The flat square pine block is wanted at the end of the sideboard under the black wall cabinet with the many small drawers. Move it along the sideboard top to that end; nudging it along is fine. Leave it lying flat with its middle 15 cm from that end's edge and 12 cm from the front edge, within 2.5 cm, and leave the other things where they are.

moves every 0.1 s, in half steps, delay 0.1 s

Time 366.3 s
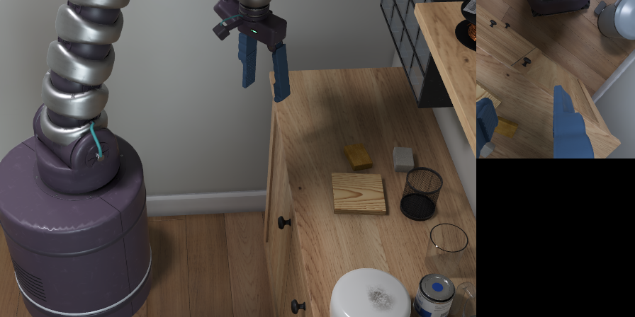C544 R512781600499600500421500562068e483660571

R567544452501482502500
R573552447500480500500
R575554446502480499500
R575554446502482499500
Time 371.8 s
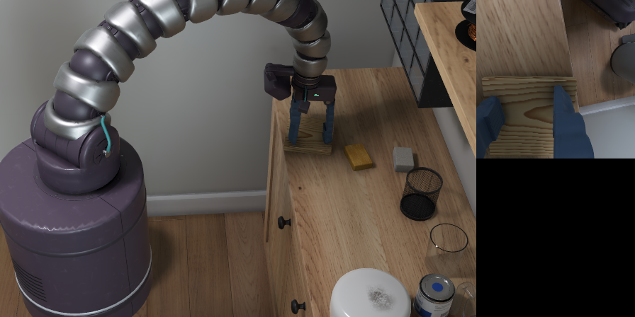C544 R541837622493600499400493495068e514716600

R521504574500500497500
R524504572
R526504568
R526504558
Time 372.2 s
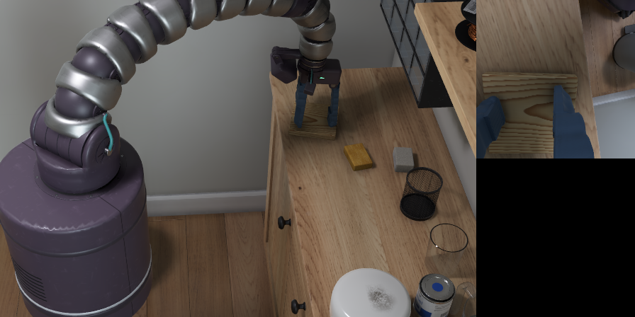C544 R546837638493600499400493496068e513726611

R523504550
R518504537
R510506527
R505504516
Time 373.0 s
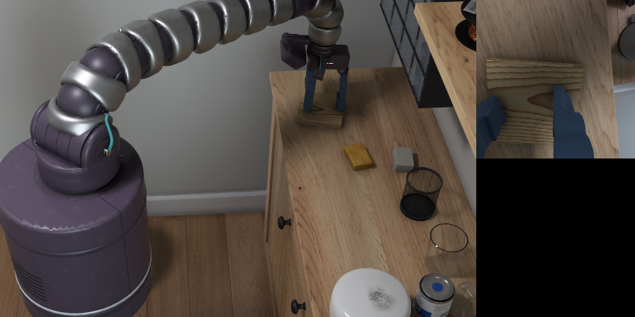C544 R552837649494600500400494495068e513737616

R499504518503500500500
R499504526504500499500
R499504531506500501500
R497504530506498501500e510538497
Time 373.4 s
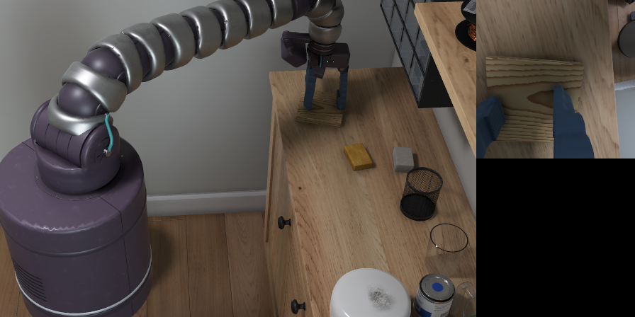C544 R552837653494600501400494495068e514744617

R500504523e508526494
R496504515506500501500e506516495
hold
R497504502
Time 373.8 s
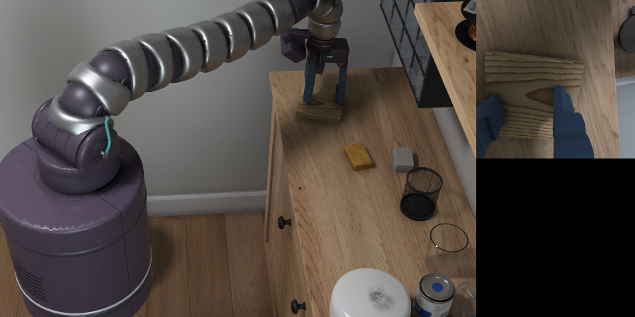C544 R552837657494600503400494495068e515747616

hold
R497502502
R496488501
R495472496502500499540
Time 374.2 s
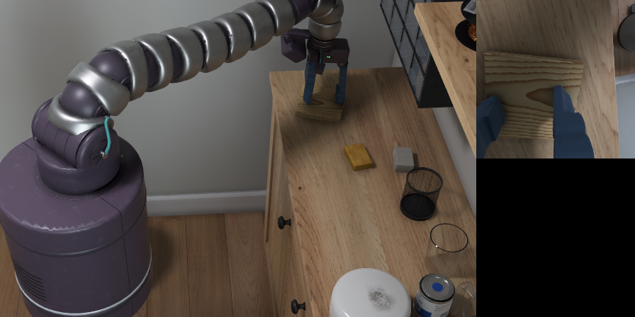C544 R552837657493600503400494495068e515745616

R491448484502500499540
R485436474500500500540
R483428460499500498527e483406488
R477426447e472410479
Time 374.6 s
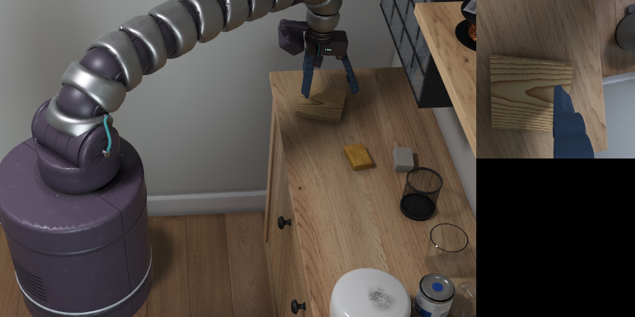C544 R549825652495600505400495495116e512722614

R469426436e471416469
R471432432
R477446437
R487460450495500504500
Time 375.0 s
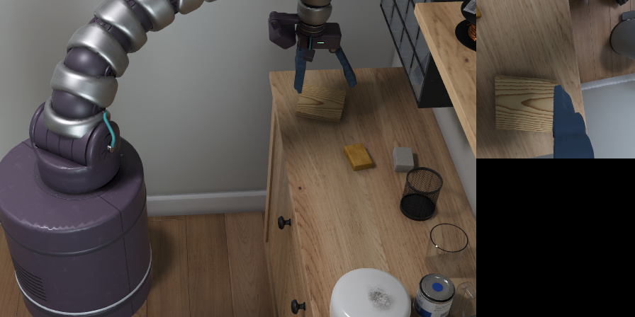C544 R542812639496600506400496494116e507702603

R492474466
R497488482
hold
hold
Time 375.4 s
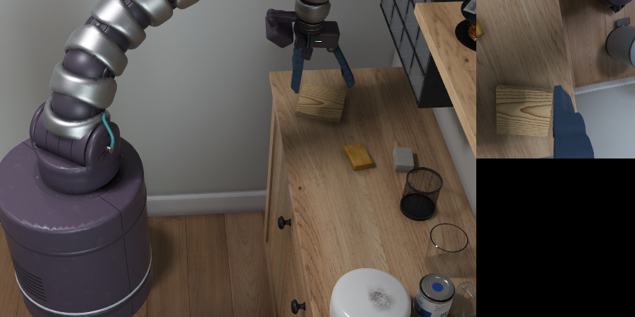C544 R541809635494600504400494494116e508699600

hold
hold
hold
R499498496
hold
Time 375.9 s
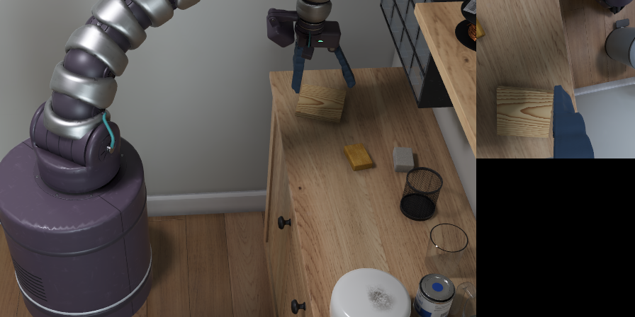C544 R541809635494600503400494495116e508699601

hold
hold
R499496498
hold
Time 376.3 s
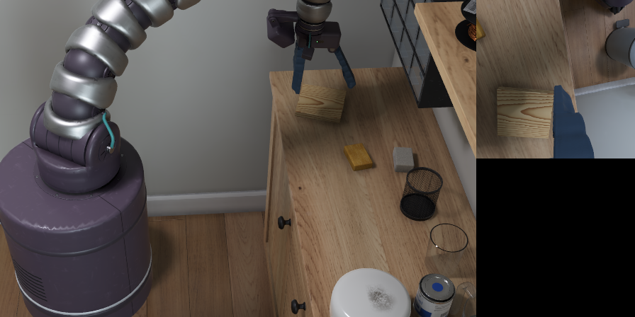C544 R541809635494600503400494495116e508699600

hold
hold
hold
hold
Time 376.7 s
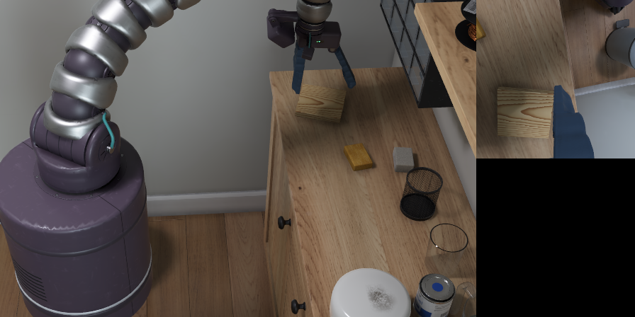C544 R541809635494600503400494495116e508699600

done
